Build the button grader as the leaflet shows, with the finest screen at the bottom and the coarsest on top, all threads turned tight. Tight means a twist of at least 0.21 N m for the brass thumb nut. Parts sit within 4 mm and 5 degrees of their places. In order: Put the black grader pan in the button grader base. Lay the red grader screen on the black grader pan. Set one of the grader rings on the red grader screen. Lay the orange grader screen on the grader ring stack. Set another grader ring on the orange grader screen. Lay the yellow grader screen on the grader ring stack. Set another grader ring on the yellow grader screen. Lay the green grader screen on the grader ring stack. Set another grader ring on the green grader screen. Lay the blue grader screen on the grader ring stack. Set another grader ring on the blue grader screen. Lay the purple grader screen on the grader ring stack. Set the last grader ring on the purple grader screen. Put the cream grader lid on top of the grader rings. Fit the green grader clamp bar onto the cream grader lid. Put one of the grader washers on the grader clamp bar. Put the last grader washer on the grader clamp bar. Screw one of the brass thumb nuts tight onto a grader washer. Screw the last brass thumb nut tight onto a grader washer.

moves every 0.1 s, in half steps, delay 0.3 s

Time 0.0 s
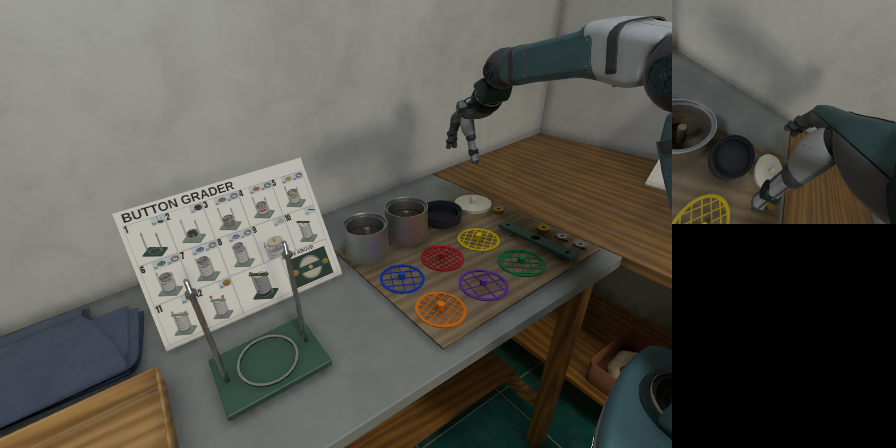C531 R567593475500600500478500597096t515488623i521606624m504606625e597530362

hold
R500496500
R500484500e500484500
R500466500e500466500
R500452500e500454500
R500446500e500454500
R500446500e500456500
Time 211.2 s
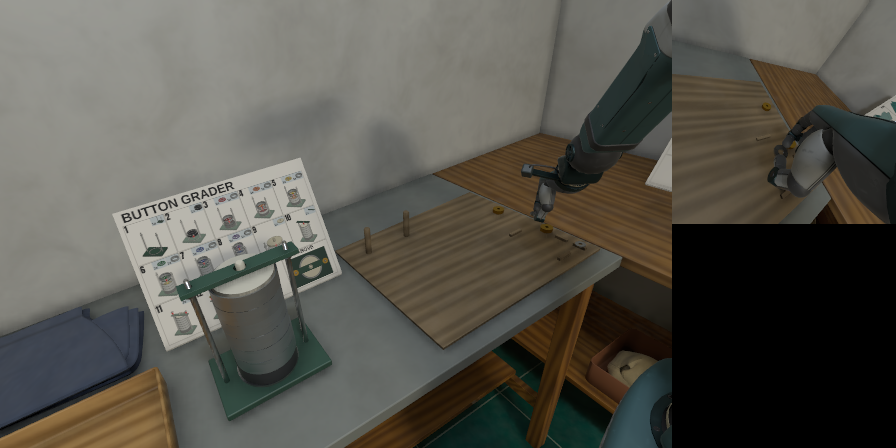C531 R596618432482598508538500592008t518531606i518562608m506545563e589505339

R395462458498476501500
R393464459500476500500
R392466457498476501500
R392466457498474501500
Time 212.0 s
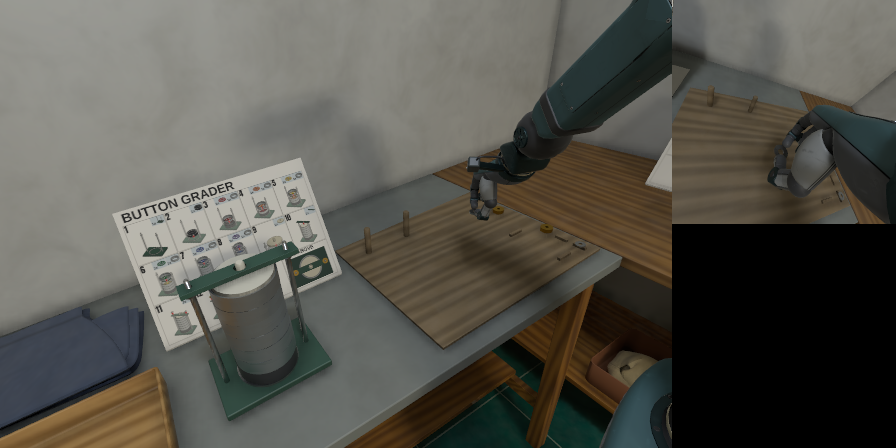C531 R555602415481598501506500600008t518531606i518562608m506545563e580496317

R390468456498472501500
R390470456498472501500
R389468454501474502500
R389470454501474502500
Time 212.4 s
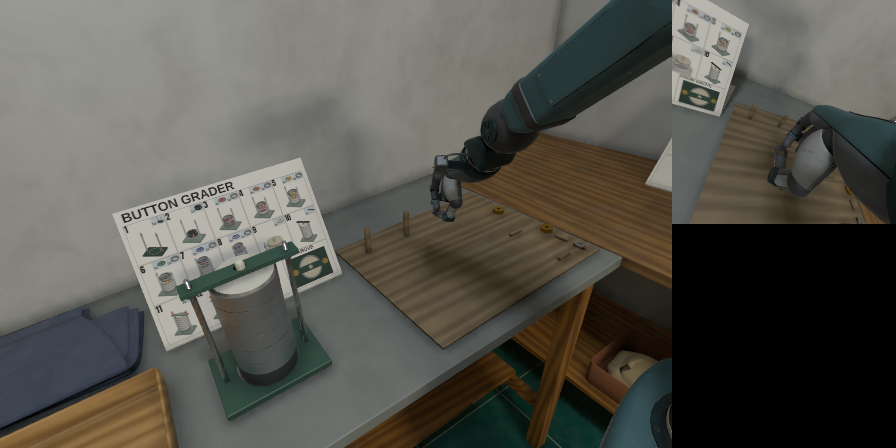C531 R534595406480598498488500599008t518531606i518562608m506545563e579495311

R391470453501474502500
R391472453498474501500
R388472452498474501500
R388474452498476501500
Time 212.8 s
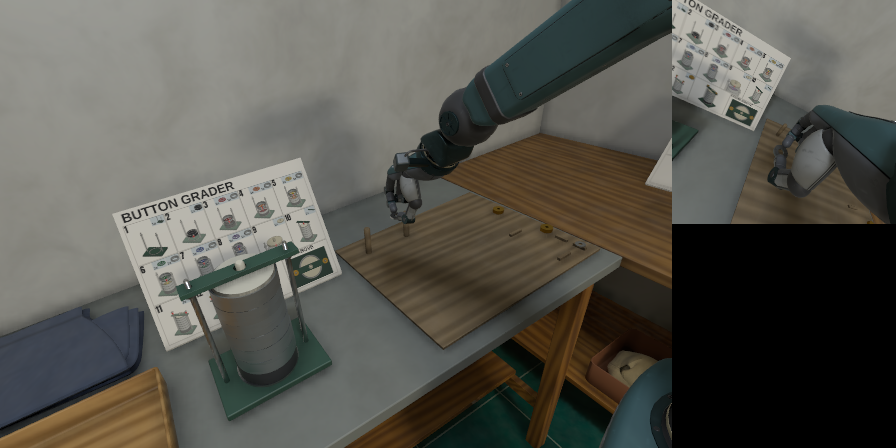C531 R513589397481598494469500595008t518531606i518562608m506545563e577495309

R390474452501476502500
R390474452501476502500
R390474452500478500500
R390476452498480501500
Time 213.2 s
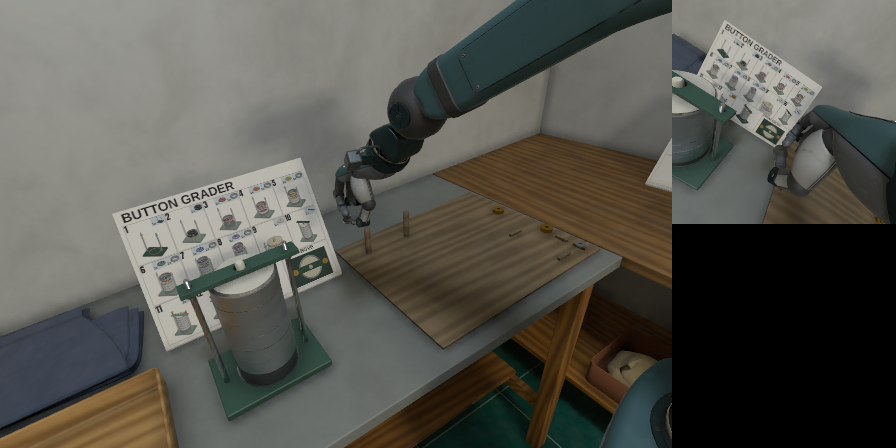C531 R492583387483598490453500588008t518531606i518562608m506545563e573496310

R390478452499480503500
R390480452501480502500
R392484451501480502500
R392488453500482500500
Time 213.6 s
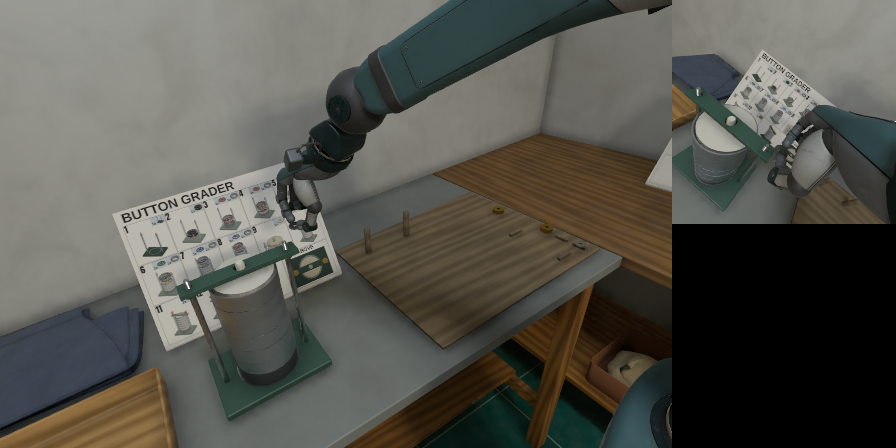C531 R471578378485598487439501579008t518531606i518562608m506545563e565498313

R395492454498484501500
R407502457499486503500
R426514464501490502500
R455522479501494502500
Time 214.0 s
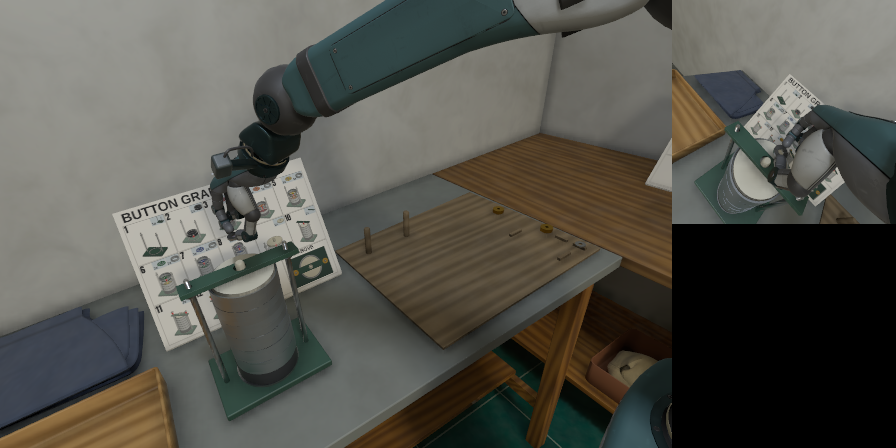C531 R449575368487598486429500570008t518531606i518562608m506545563e554502316

R478526490
R494518496
hold
R499502498
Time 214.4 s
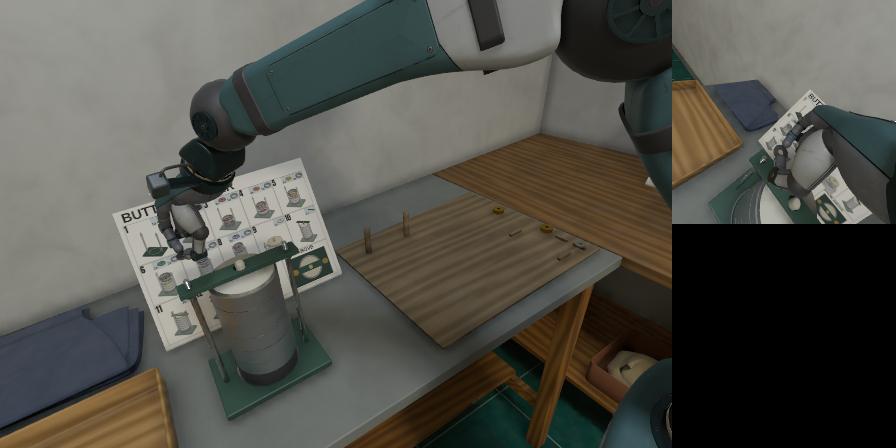C531 R434577362488598484423501564008t518531606i518562608m506545563e543507318

R500500500500500500500
hold
hold
R500500500
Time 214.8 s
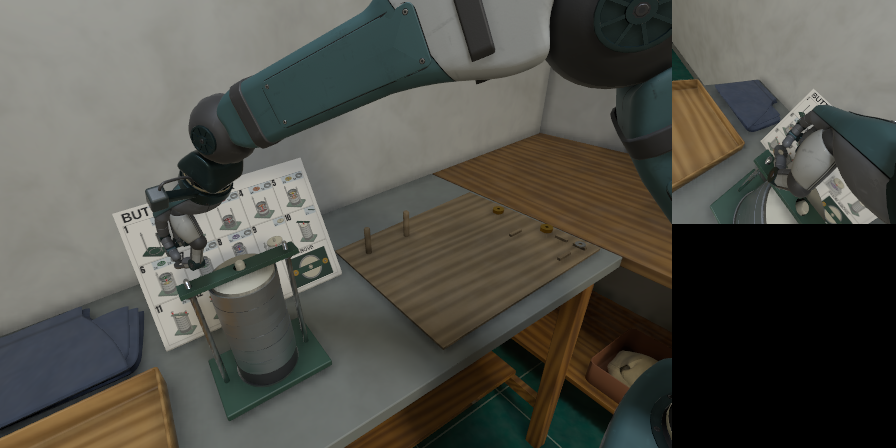C531 R433579361487598484423500564008t518531606i518562608m506545563e542508318

R500502500
R499506498
R499512498
R498516496
R498516496500498500500
R499516498
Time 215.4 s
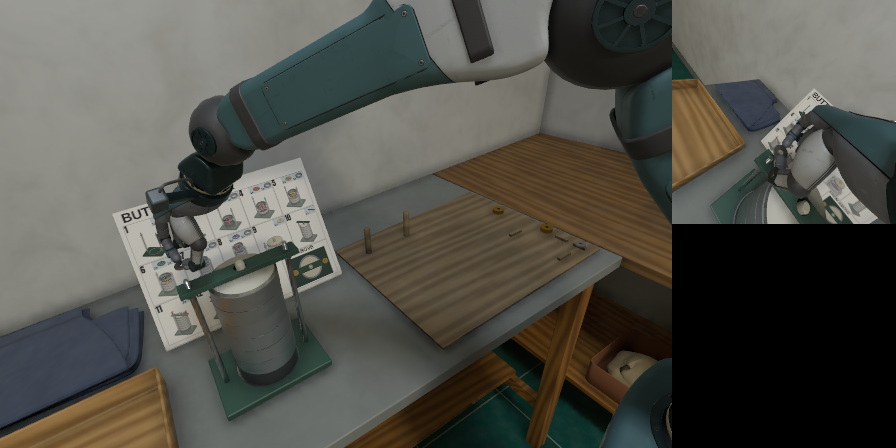C531 R433580361487598484423500564008t518531606i518562608m506545563e542508318

R499516498
R500516500
R500514500
R500514500
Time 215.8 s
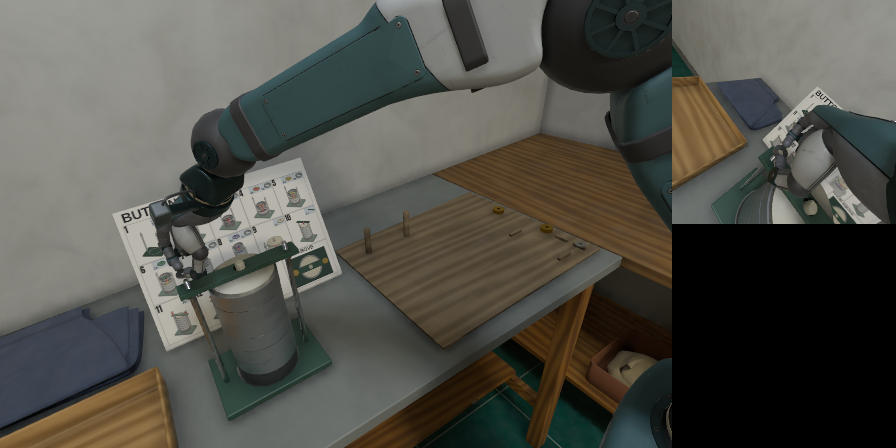C531 R432584360487598484423500563008t518531606i518562608m506545563e541508318

R500516500
R500516500
R501516502
hold
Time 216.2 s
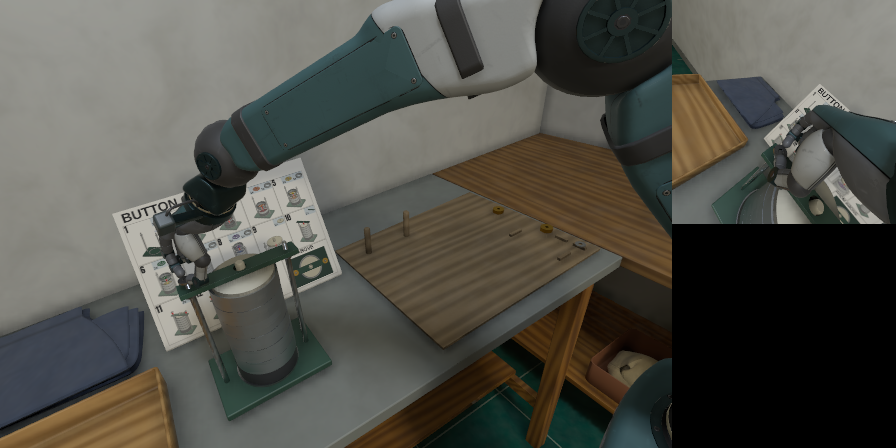C531 R432587360487598484423500563008t518531606i518562608m506545563e540509318

hold
R500500500
hold
Rt500502499i501495498
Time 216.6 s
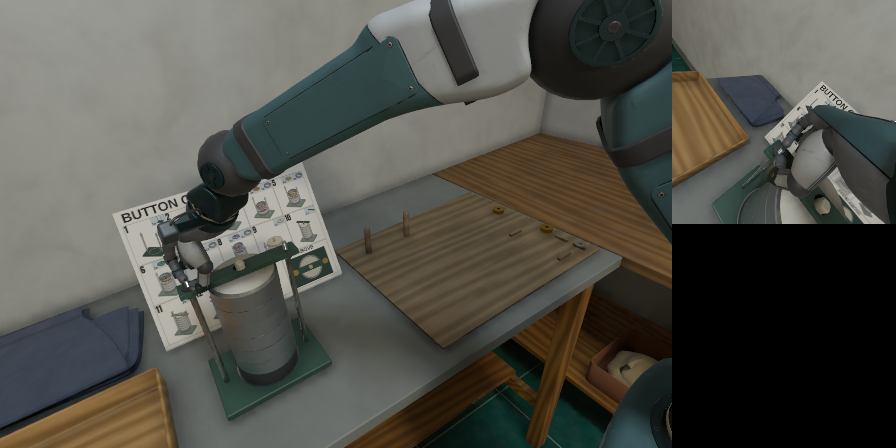C531 R432589360487598484423500563008t518531606i518562608m506545563e540509319

Rt500501499i500498499
Rt500499500i500501500
Rt500496500i500504500
Rt499494500i499506500
Ri499506500m500499505
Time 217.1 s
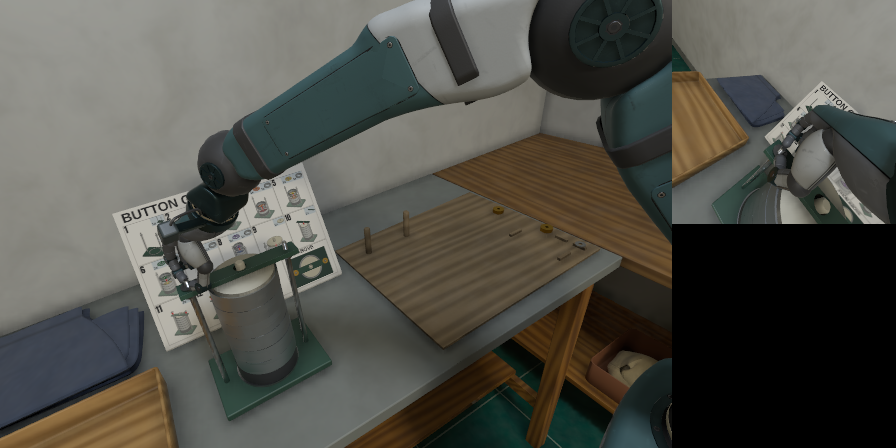C531 R432589360487598484423500563008t518531607i518562608m506545563e540509319

Rm500498507
Ri500501500m500498508
R500496500m500500506
R500478500t500501500m500501504
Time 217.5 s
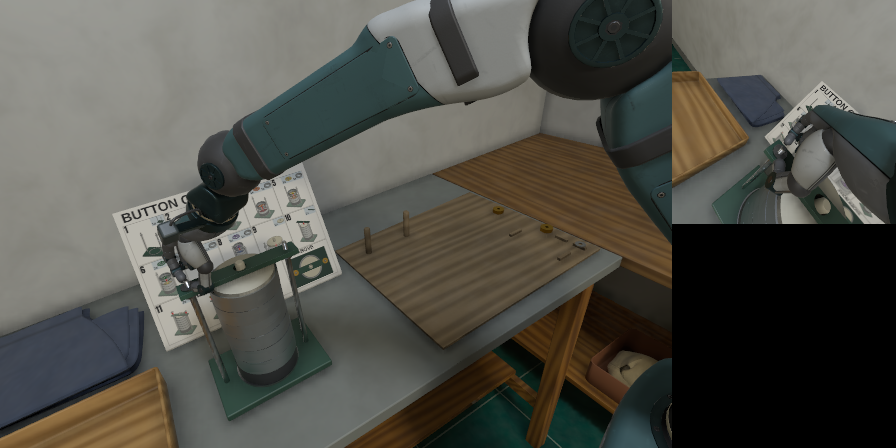C531 R432589360487598484423500563016t517525606i517568608m506544566e540509319

R504458500t500499500i500502500
R518448505500502500500
R535450515500504500500m500500501
R564462525500508500500t500499500
